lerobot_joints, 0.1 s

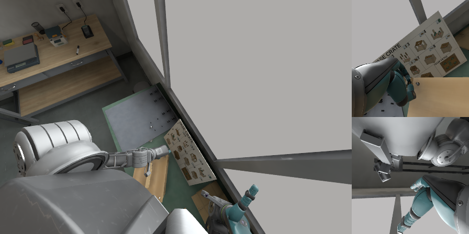R joints -37 16 -17 137 4 75 -5, 254 -161 706, 67 20 72, -68 -23 70, 96, tips 15 -12 123, 21 106 124, 4 106 125, -13 107 122. L joints -49 29 -28 130 -22 -43 31, 179 131 218, -3 1 -100, -95 31 3, 2, tips 18 -34 106, 19 -57 108, 7 -44 65, -10 -42 57. Torso joints 674. Base. Head 45 69. Camera 200 39 1012, 26 26 -93, 71 -71 0
{"right_j1.pos": -36.8, "right_j2.pos": 15.6, "right_j3.pos": -16.7, "right_j4.pos": 137.2, "right_j5.pos": 3.6, "right_j6.pos": 75.2, "right_j7.pos": -5.2, "right_grip.pos": 100, "right_thumb_x.pos": 14.9, "right_thumb_y.pos": -12.1, "right_thumb_z.pos": 123.0, "right_index_x.pos": 21.1, "right_index_y.pos": 105.7, "right_index_z.pos": 124.2, "right_middle_x.pos": 3.9, "right_middle_y.pos": 106.4, "right_middle_z.pos": 125.3, "right_ring_x.pos": -12.5, "right_ring_y.pos": 106.8, "right_ring_z.pos": 121.6, "left_j1.pos": -49.2, "left_j2.pos": 28.5, "left_j3.pos": -27.6, "left_j4.pos": 130.0, "left_j5.pos": -22.2, "left_j6.pos": -43.1, "left_j7.pos": 31.2, "left_grip.pos": 2, "left_thumb_x.pos": 17.8, "left_thumb_y.pos": -33.8, "left_thumb_z.pos": 106.1, "left_index_x.pos": 18.8, "left_index_y.pos": -57.2, "left_index_z.pos": 107.8, "left_middle_x.pos": 6.6, "left_middle_y.pos": -44.4, "left_middle_z.pos": 64.6, "left_ring_x.pos": -9.8, "left_ring_y.pos": -42.0, "left_ring_z.pos": 57.4, "t1.pos": 673.7, "forward.pos": 0.0, "left.pos": 0.0, "turn_left.pos": 0.0, "pan.pos": 44.9, "tilt.pos": 68.8}

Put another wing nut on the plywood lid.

{"right_j1.pos": -36.8, "right_j2.pos": 15.6, "right_j3.pos": -16.7, "right_j4.pos": 137.2, "right_j5.pos": 3.6, "right_j6.pos": 75.2, "right_j7.pos": -5.2, "right_grip.pos": 100, "right_thumb_x.pos": 14.9, "right_thumb_y.pos": -12.0, "right_thumb_z.pos": 123.1, "right_index_x.pos": 21.1, "right_index_y.pos": 105.6, "right_index_z.pos": 124.2, "right_middle_x.pos": 3.9, "right_middle_y.pos": 106.3, "right_middle_z.pos": 125.3, "right_ring_x.pos": -12.6, "right_ring_y.pos": 106.7, "right_ring_z.pos": 121.6, "left_j1.pos": -49.3, "left_j2.pos": 26.6, "left_j3.pos": -28.9, "left_j4.pos": 129.2, "left_j5.pos": -24.3, "left_j6.pos": -43.2, "left_j7.pos": 31.1, "left_grip.pos": 0, "left_thumb_x.pos": 18.1, "left_thumb_y.pos": -36.6, "left_thumb_z.pos": 104.5, "left_index_x.pos": 19.4, "left_index_y.pos": -53.8, "left_index_z.pos": 105.7, "left_middle_x.pos": 6.7, "left_middle_y.pos": -44.4, "left_middle_z.pos": 64.6, "left_ring_x.pos": -9.8, "left_ring_y.pos": -41.7, "left_ring_z.pos": 57.7, "t1.pos": 673.7, "forward.pos": 0.0, "left.pos": -0.1, "turn_left.pos": 0.0, "pan.pos": 44.8, "tilt.pos": 68.7}
